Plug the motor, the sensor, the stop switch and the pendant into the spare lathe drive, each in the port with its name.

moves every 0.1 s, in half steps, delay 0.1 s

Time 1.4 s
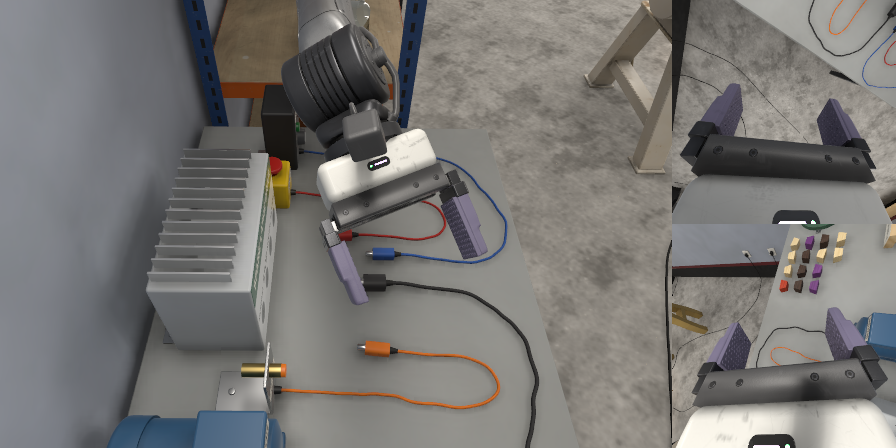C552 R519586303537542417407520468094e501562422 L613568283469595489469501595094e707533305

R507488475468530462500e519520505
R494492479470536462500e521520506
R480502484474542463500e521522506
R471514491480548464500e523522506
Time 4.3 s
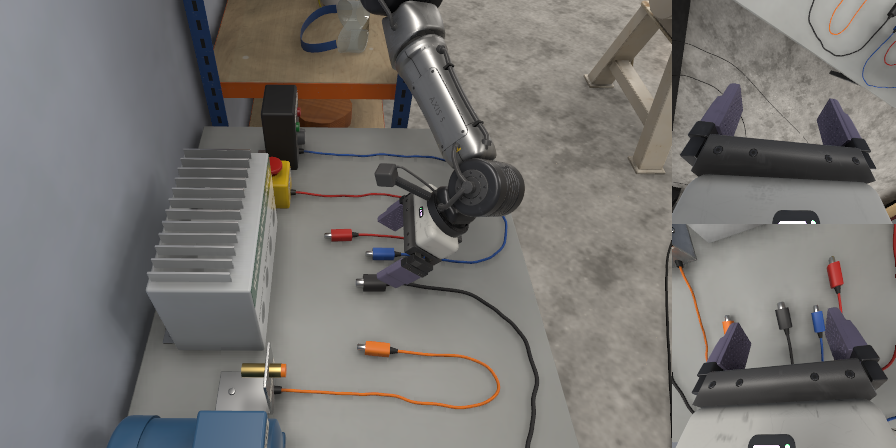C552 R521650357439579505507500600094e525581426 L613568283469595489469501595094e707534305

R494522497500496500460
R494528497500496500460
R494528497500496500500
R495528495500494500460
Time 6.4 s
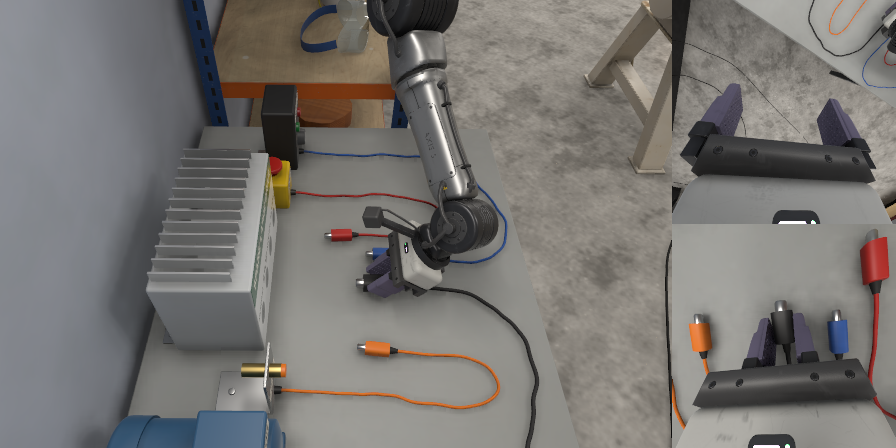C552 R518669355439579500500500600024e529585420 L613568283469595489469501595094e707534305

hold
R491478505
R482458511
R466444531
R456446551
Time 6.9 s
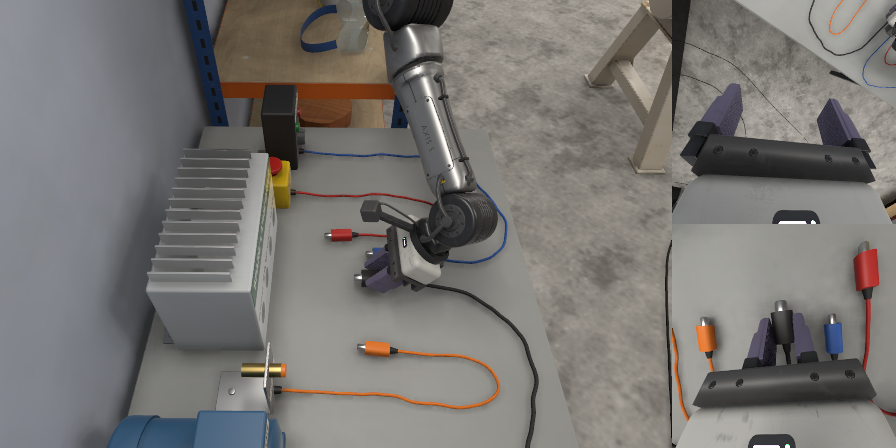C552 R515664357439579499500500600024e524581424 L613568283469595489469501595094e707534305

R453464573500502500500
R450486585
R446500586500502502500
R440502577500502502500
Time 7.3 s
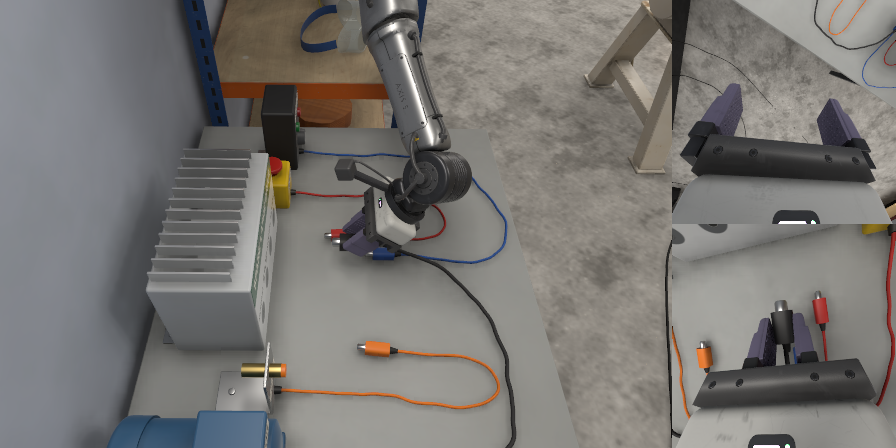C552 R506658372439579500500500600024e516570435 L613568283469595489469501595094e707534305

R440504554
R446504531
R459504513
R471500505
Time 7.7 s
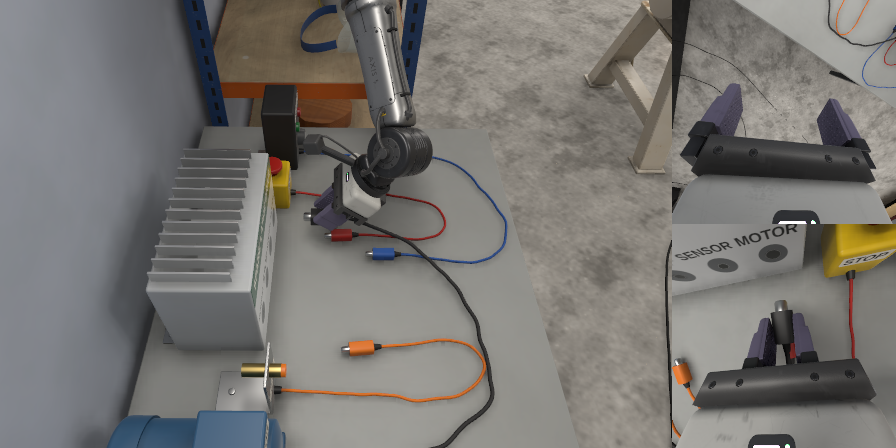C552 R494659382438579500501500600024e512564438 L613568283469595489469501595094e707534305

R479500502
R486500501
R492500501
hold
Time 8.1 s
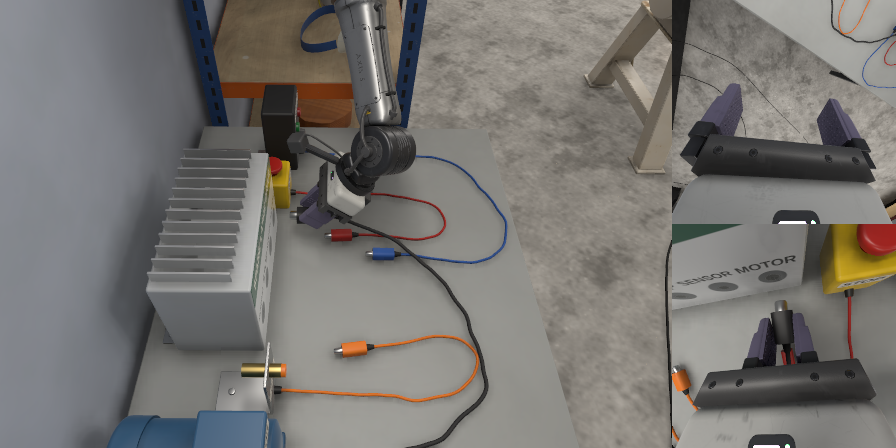C552 R490659382438579500501500600024e510563437 L613568283469595489469501595094e707534305

R500500500
hold
R498500498
R491500496500500498500
R483500493
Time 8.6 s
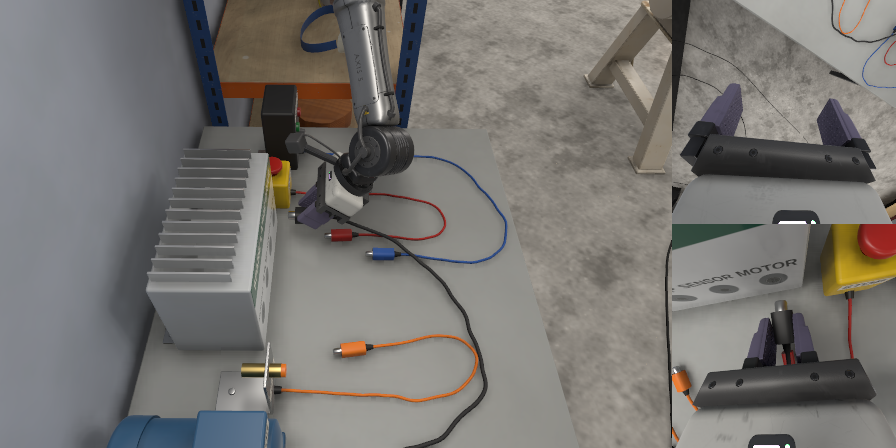C552 R489659382439579501501500600024e510563437 L613568283469595489469501595094e707534305

R477498494
R478500496
R480500500
R480500500
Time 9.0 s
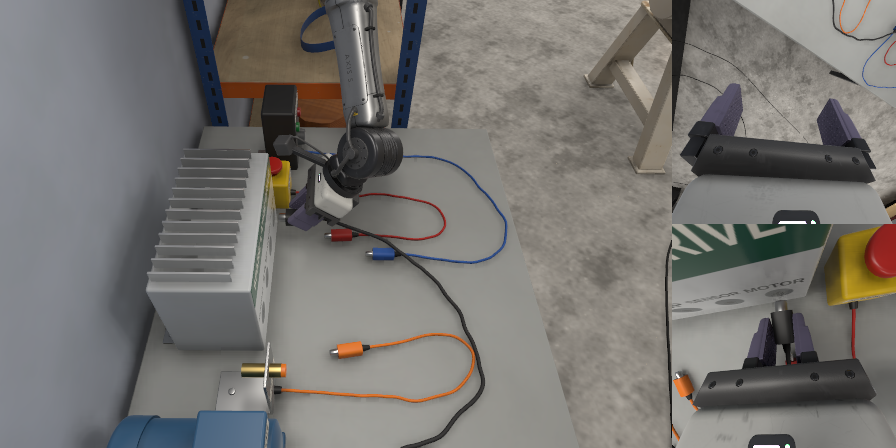C552 R485659381439579501501500600024e508562436 L613568283469595489469501595094e707534305

R474498499e496498497
R468496498502500502500
R462494497501500506500
R458494497501500508500
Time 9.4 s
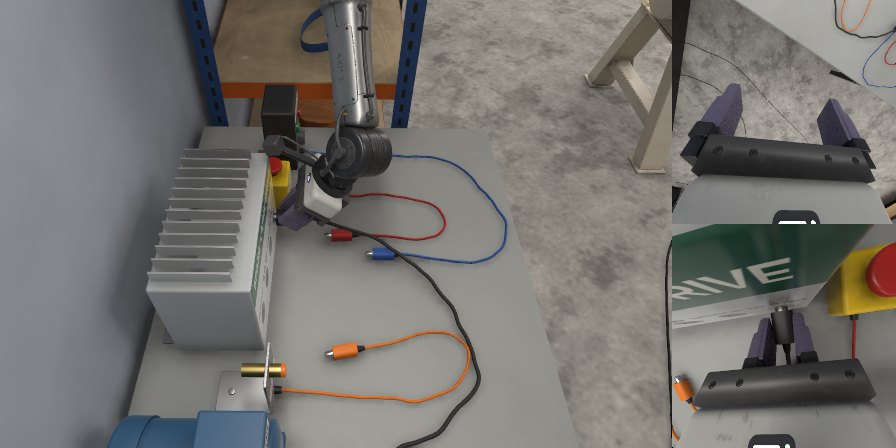C552 R482659381439579501501500600024e507561435 L613568283470595489469501595094e707534305

R460494497
R466492496501500508500
hold
hold
R478496498499500504500
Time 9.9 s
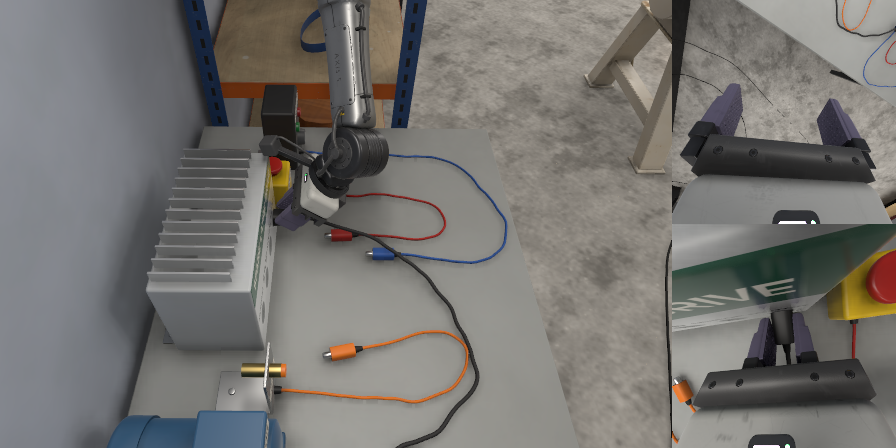C552 R481659381439579501501499600024e507561435 L614568283470595489469501595094e707534305

R488498498500500500500
R496500499
R502500498500500502500
hold
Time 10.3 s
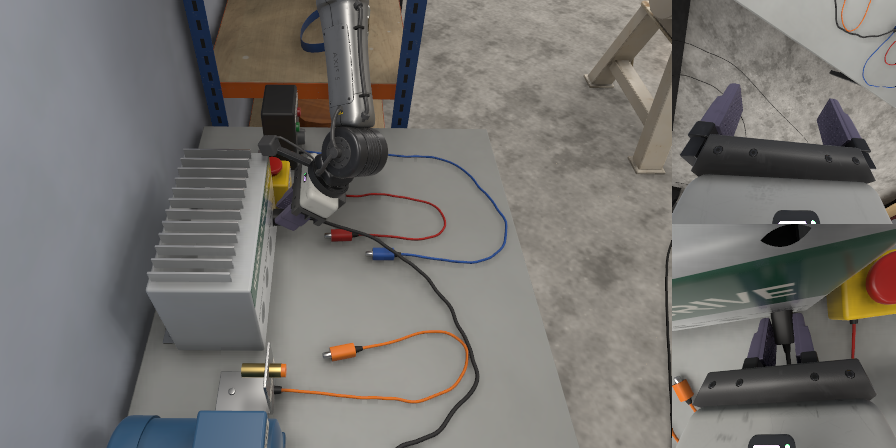C552 R481659381440580501501499600024e507561435 L613568283469595489469501595094e706534305

R504500499
hold
hold
R504500499500500500512
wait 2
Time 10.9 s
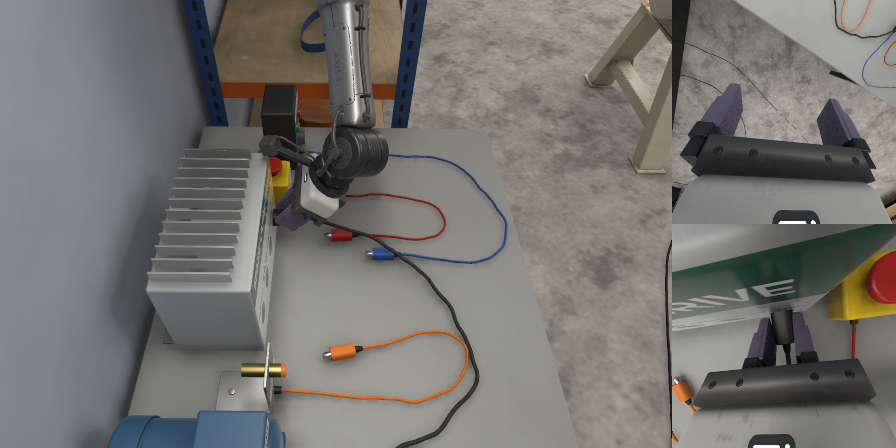C552 R481659381439579501501499600024e507561435 L613568283469595489469501595094e707534305

hold
hold
hold
R504488501
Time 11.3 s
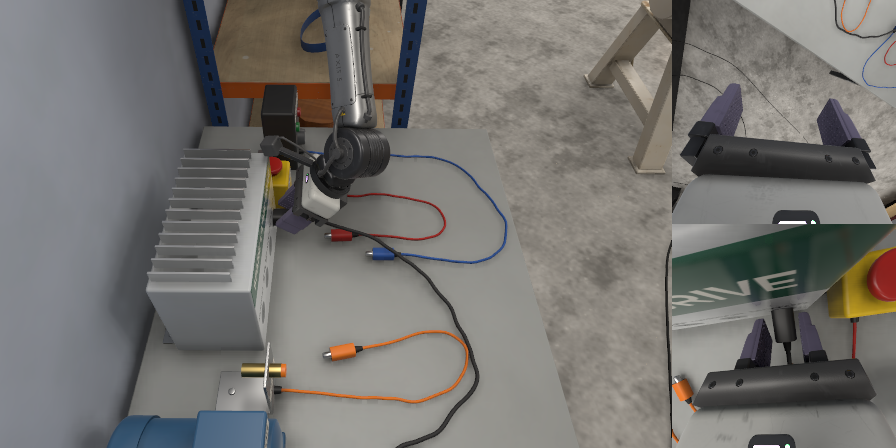C552 R481659381439579501501500600036e507561435 L613568283469595489469501595094e707534305

R510466500
R519448485500498500500
R531442461500496500500
R540456432500494500500
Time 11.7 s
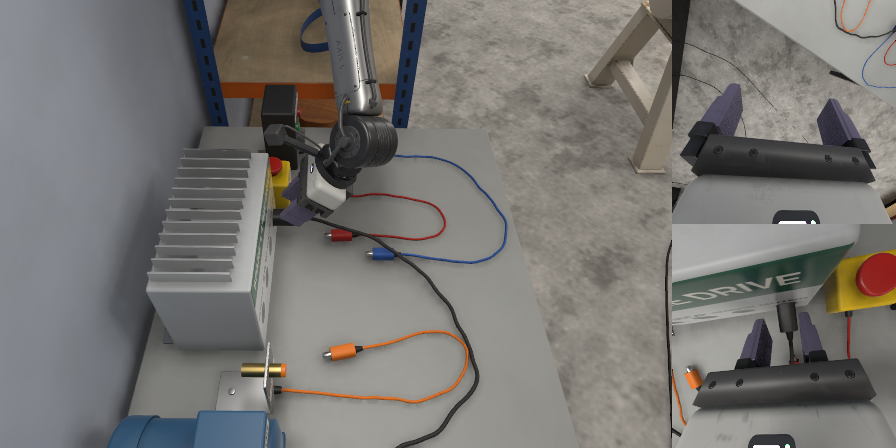C552 R485650378439579500500500600036e504557436 L613568283469595489469501595094e707534305

R542482412500492500500
R540502399500490500497
R541508396500490500500
R541508396498490500500
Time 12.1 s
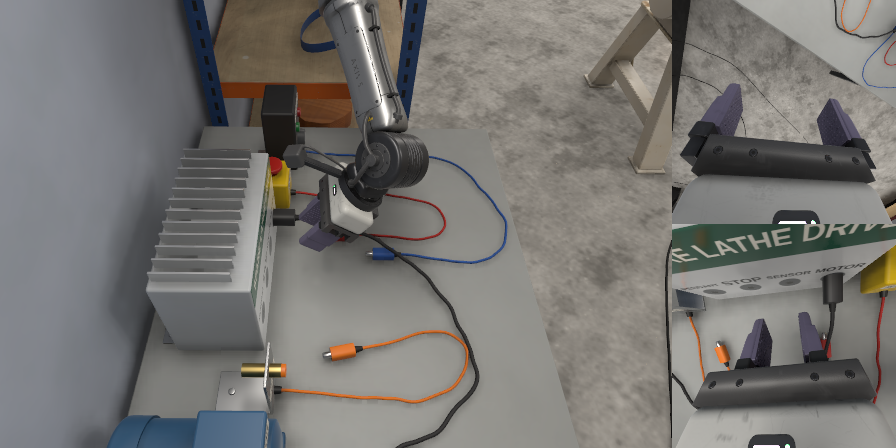C552 R494648358439579496493499600036e506565426 L613568283469595489469501595094e707534305

R541508396498490500496
R541508397500490500500e532554433
R540508399500490500500
R536508411500492500500
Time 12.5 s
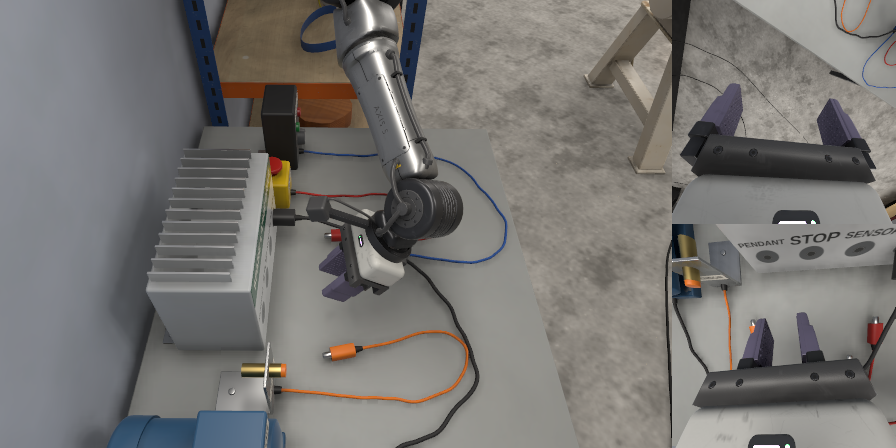C552 R502650337440579492487500599032e512576412 L613568283469595489469501595094e706533305

R527504426500494500500
R519508451500496500500
R510516477
R503522496
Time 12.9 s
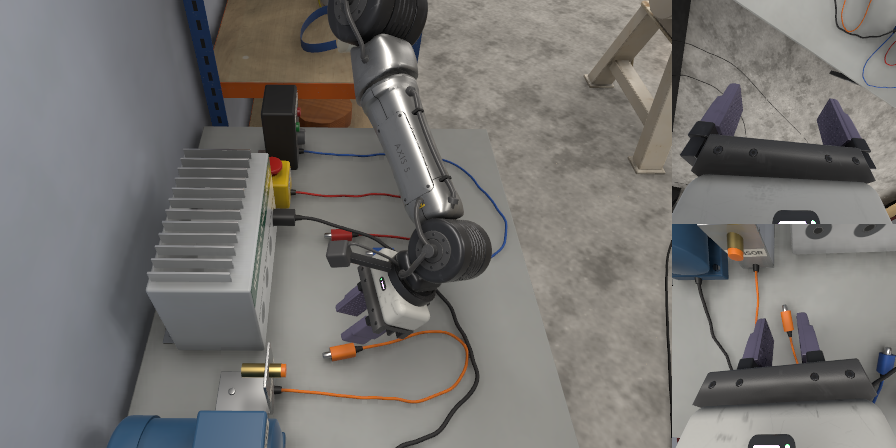C552 R506652326440579490484500599032e516581403 L613568283469595489469501595094e707533305

R500520502
R498514500
hold
hold
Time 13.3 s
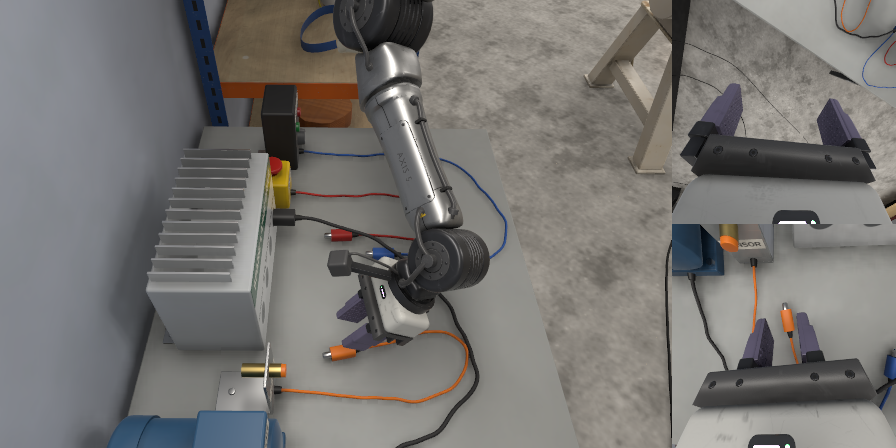C552 R506655326440579490484500599032e517582402 L613568283469595489469501595094e707534305

hold
R496522499500496500496
R492544499498494500500
R494554499498494500500
R496550499500496500500
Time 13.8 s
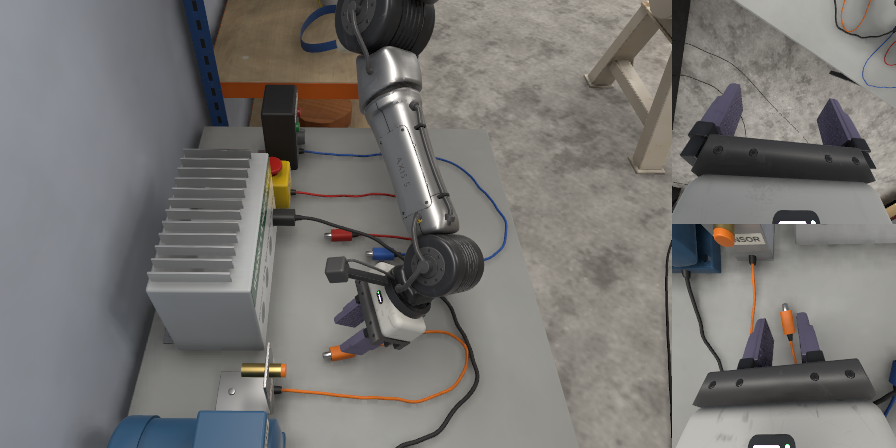C552 R505661326440579488481500598032e519583400 L613568283469595489469501595094e707534305

R498546500
R498538500500498500500
R500524502
hold
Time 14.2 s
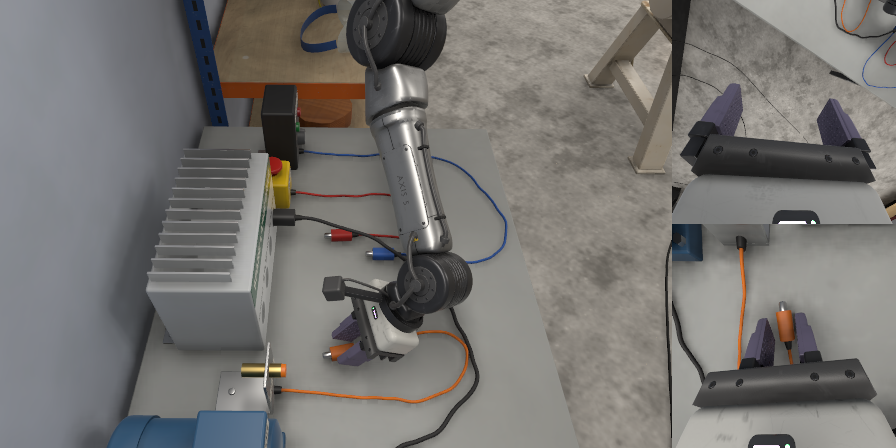C552 R505669326440579487479500598028e522585398 L613568283469595489469501595094e707533305

R500500500
R500500500500500500472
hold
hold
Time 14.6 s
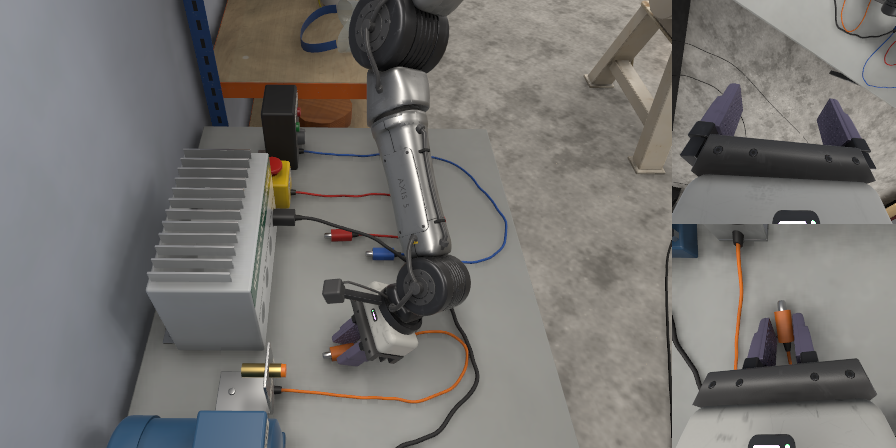C552 R505670326440579487479500598018e522585398 L613568283469595489469501595094e707534305

hold
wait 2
R499478504
R496454509
R490430523500502500500
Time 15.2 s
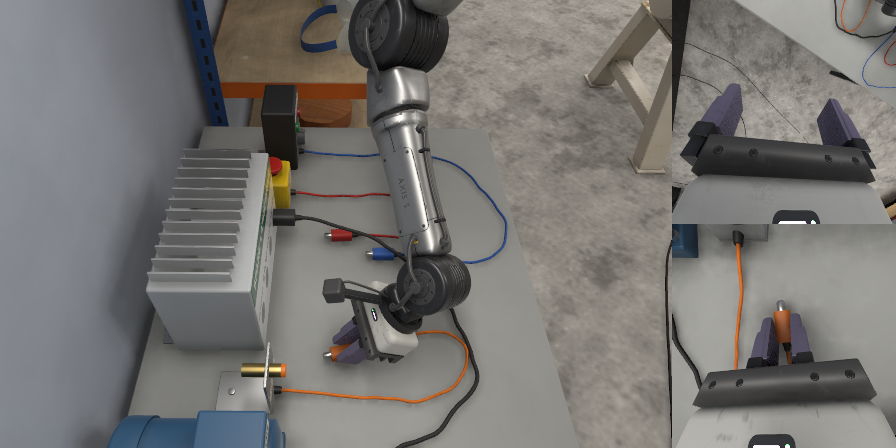C552 R505667327440579487479500598018e519584400 L613568283469595489469501595094e707534305

R489424539500504500500
R487442565500510500500
R484466589500516500500e477468571
R482488602500520500500e489472573
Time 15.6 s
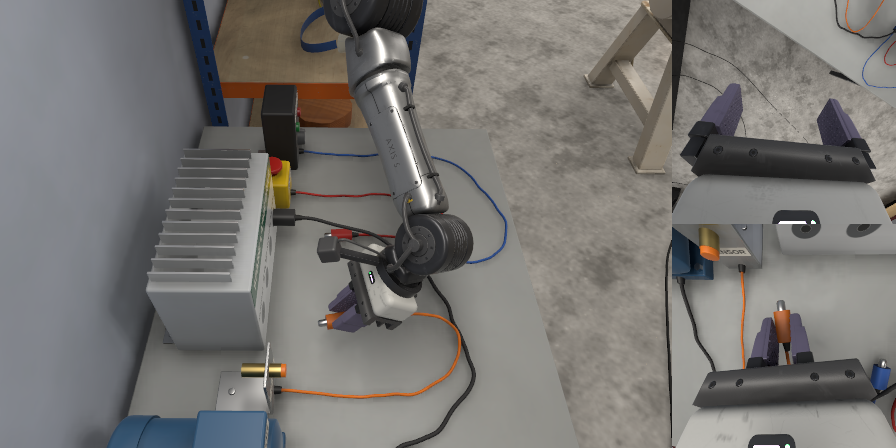C552 R502654336440579490484501599018e512576412 L613568283469595489469501595094e707534305

R483500607500520500500
R478508600500518502500
R477516593502516502500
R475522573502510500500
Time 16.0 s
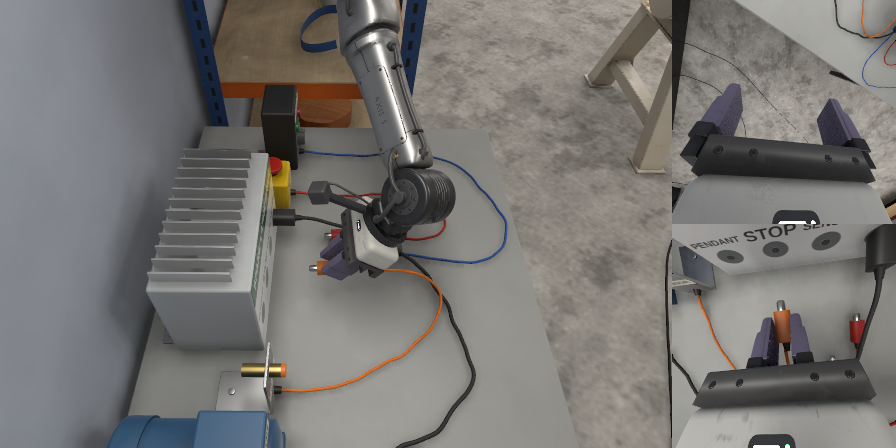C552 R498654357439579497497501600018e511571425 L613568283469595489469501595094e707534305

R475526550
R473518524500502500500
R476508508
R480502500
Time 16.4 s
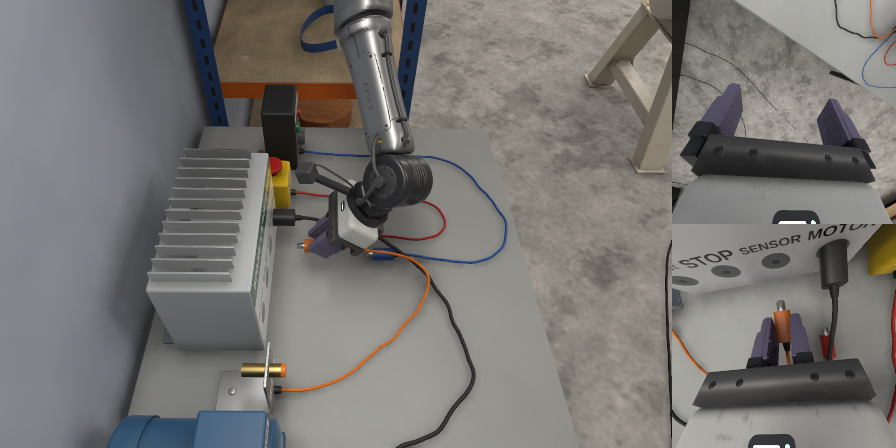C552 R493658366438579500501500600018e510569427 L613568283469595489469501595094e707534305

R484500499
hold
hold
R500500500
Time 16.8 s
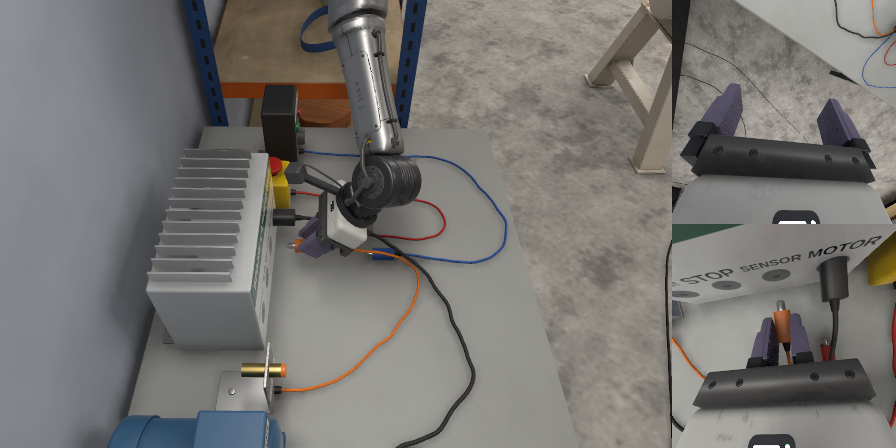C552 R490658366439579500501500600018e509568427 L613568283469595489469501595094e707534305

hold
R498500500
R488500500
R478500500500500498500
R469498501
R471498501
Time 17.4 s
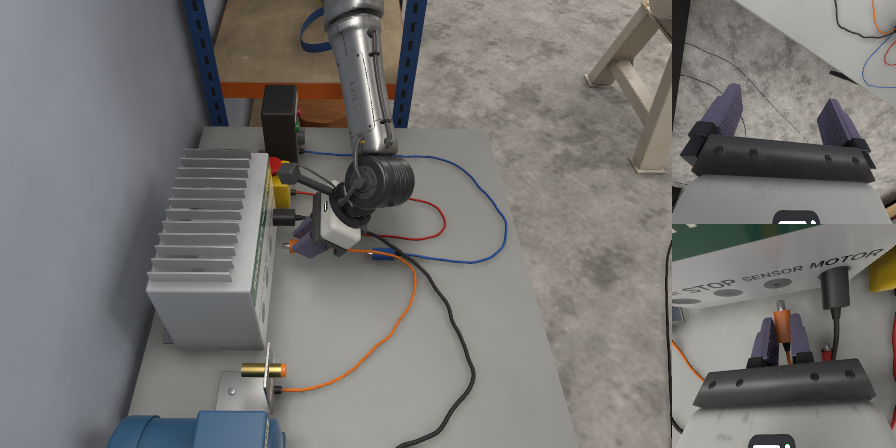C552 R487658366439579500501500600018e508567426 L613568283469595489469501595094e707534305

R476500500
R480500500
R474498499500500502500
R465496500499500504500
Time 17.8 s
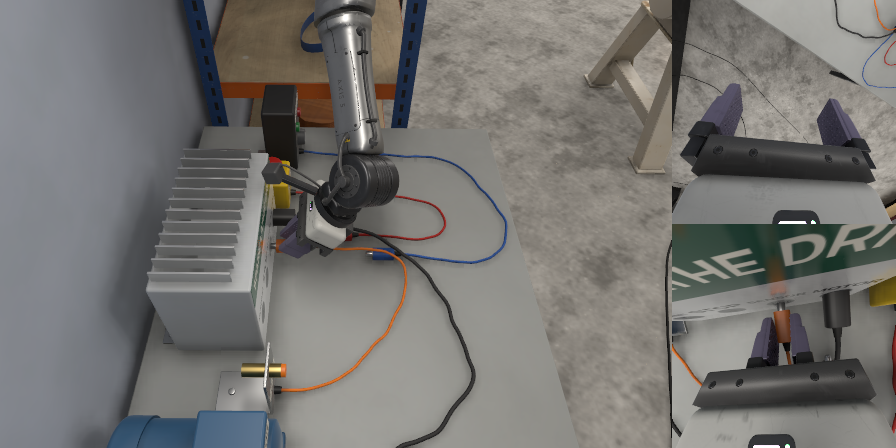C552 R482658366439579500501500600018e506566426 L613568283469595489469501595094e707534305

R460494499501500508500
R456492498
R458492497500500510500
hold
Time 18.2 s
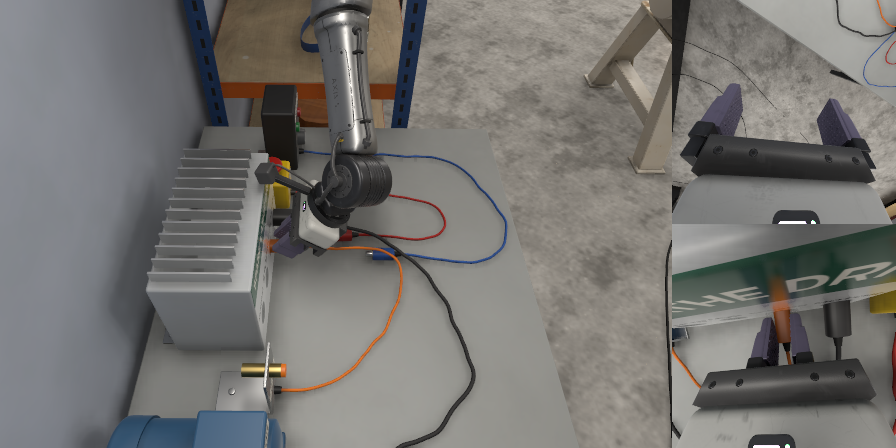C552 R481658366439579500500500600018e505565425 L614568283470595489469501595094e707534305

hold
R474494497499500506500
R488498500500500502500
R496500499500500500500
R502500500
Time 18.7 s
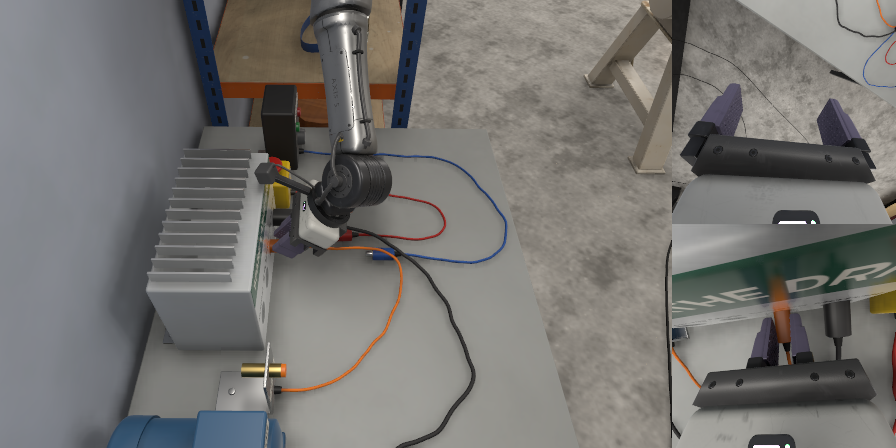C552 R481658366439579500500500600018e505565425 L613568283470595489469501595094e706534305

R504500501
hold
hold
R504500501500502500512
hold
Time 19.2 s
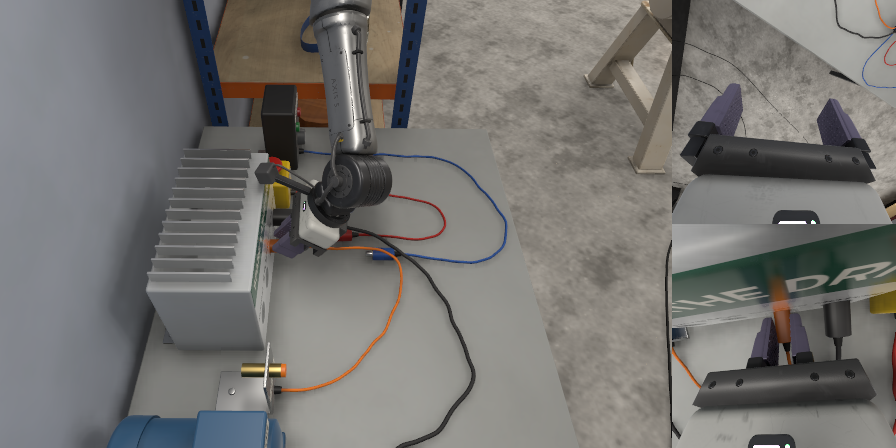C552 R481658366439579500500500600018e506565425 L613568283469595489469501595094e707534305

R504500501500500500500
hold
hold
hold
hold
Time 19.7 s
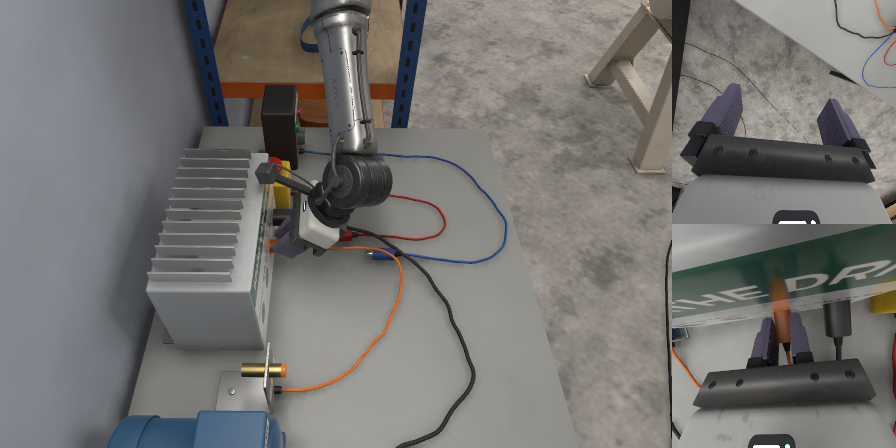C552 R481658366439579500501500600024e506565425 L613568283469595489469501595094e707534305

hold
hold
hold
R504488501
R512462500e493482517
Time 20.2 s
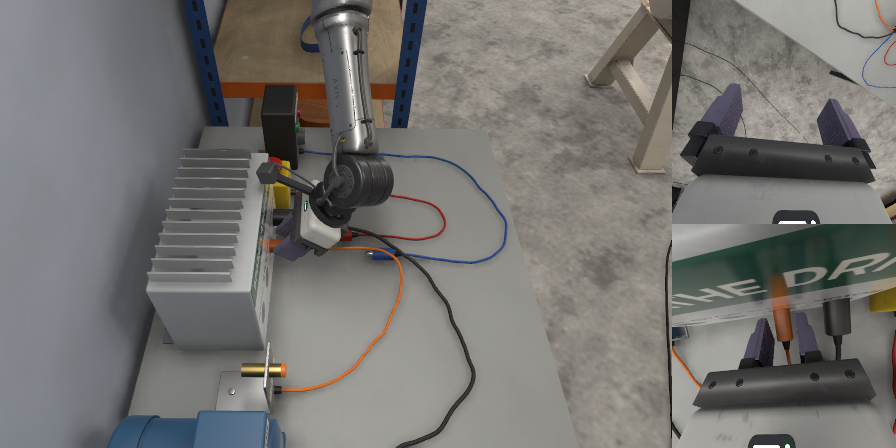C552 R481658366439579500501500600030e505565426 L613568283469595489469501595094e707534305

R530446511500498500500
R553448532500496500500
R572470551500492502500
R582494565500488502500
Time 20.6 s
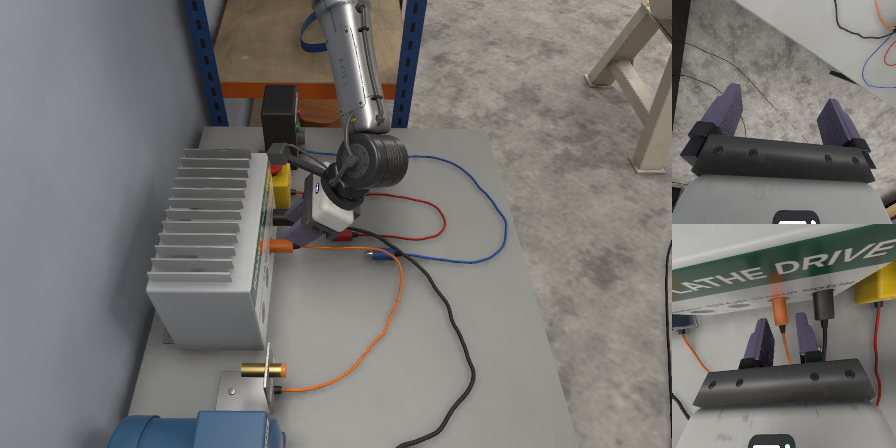C552 R489648370439579499499500600030e505559434 L613568283469595489469501595094e707533305

R578512565500488502500
R565516556500490500500
R542516536500494500500
R519520518
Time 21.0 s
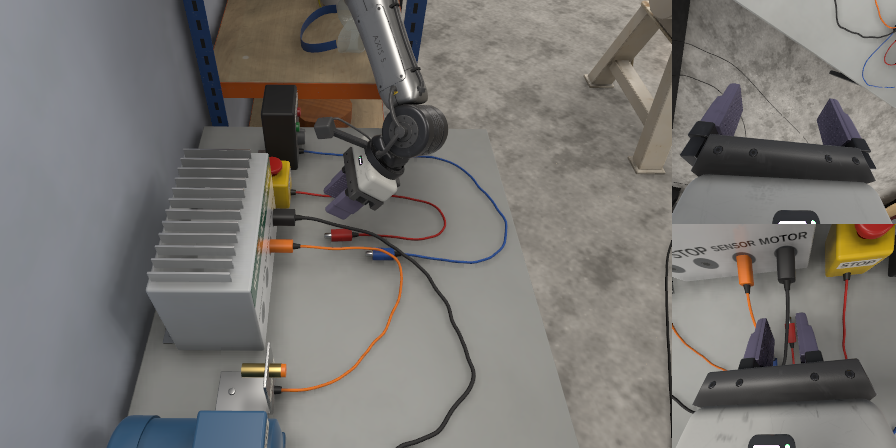C552 R504650382439579494491500600030e510559442 L613568283469595489469501595094e707533305

R506522503
R500520498
R500514500
hold
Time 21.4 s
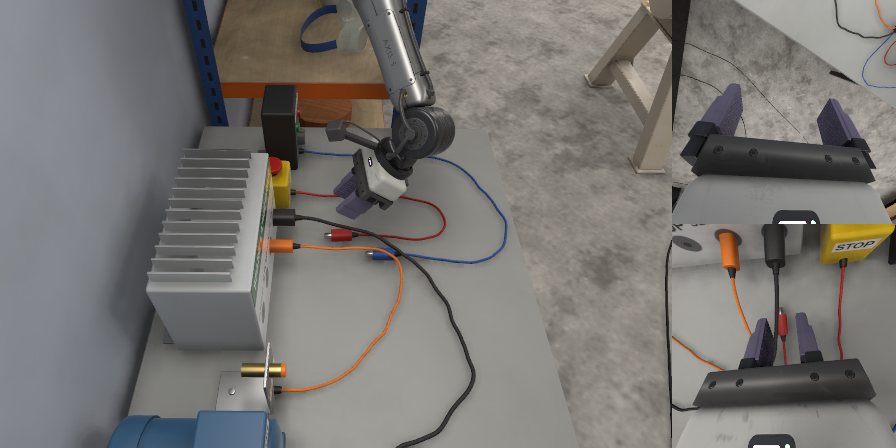C552 R505654383439579494490500600030e512561441 L613568283469595489469501595094e707533305

hold
hold
R493518503500504500478
R489538506500506500500
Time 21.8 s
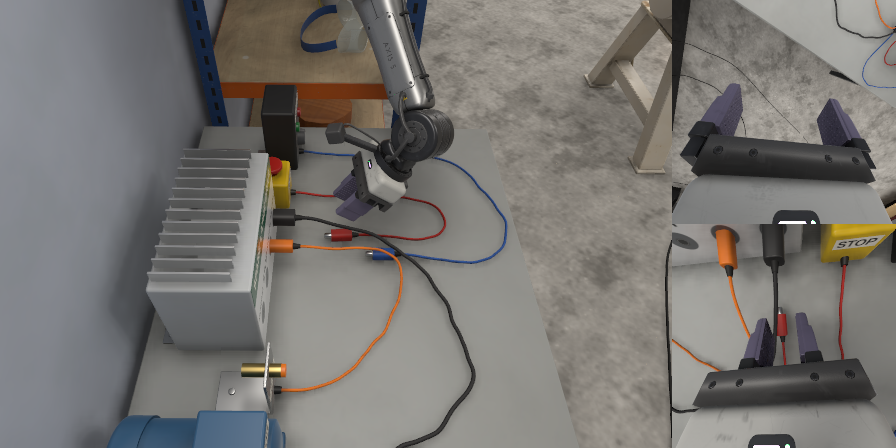C552 R504656384439579494491500600030e513562441 L613568283469595489469501595094e707533305

R491550505500506500500
R498548498
R501530484
R503512474500500500514
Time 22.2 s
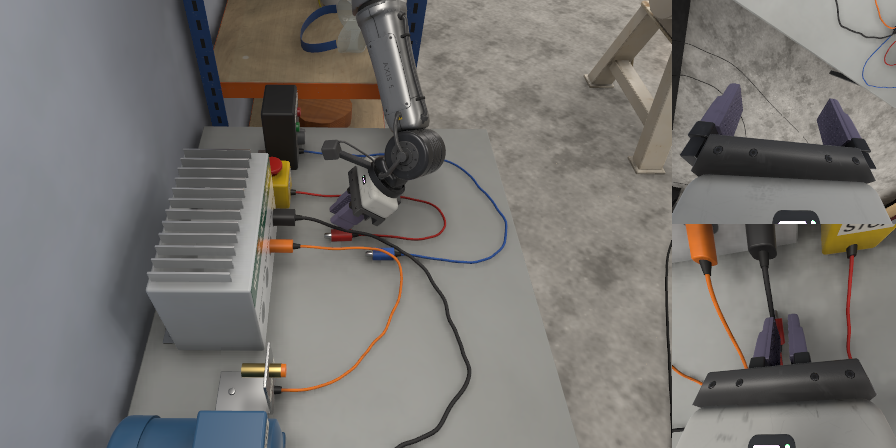C552 R503664383438578496494501600005e516568438 L613568283469595489469501595094e707533305

R505506483
hold
R502502500
hold
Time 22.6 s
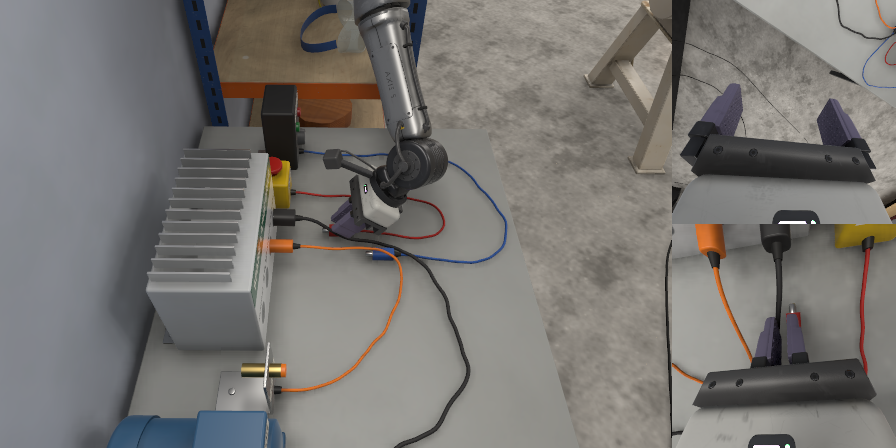C552 R504665381438578496494500600020e517569436 L613568283469595489469501595094e707534305

hold
R502502498
R502510498
R504520499
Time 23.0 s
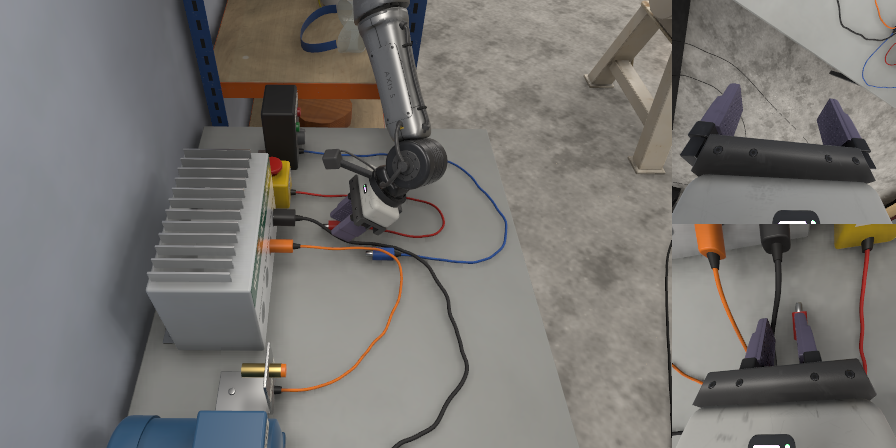C552 R504665380438578496494500600027e517570436 L613568283469595489469501595094e707533305

R508528501
R509534504500500498472
R511536504
hold
